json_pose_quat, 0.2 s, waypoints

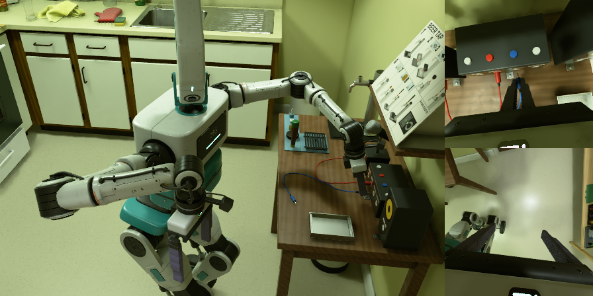R 297 -403 233, 0 0 -100, 0 -100 0, 128. L 619 264 55, 30 11 -95, 33 -94 0, 11. Base. Camera 658 -996 1035, -35 74 -57, 90 44 1
{"right": {"position": [0.297, -0.403, 0.233], "rotation": [0.000, -1.000, 0.000, 0.000], "gripper": 0.128}, "left": {"position": [0.619, 0.264, 0.055], "rotation": [0.030, -0.972, -0.167, -0.161], "gripper": 0.011}, "base": [0.000, 0.000, 0.000]}

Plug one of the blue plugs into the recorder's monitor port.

{"left": {"position": [0.622, 0.266, 0.056], "rotation": [0.027, -0.972, -0.167, -0.164], "gripper": 0.000}}
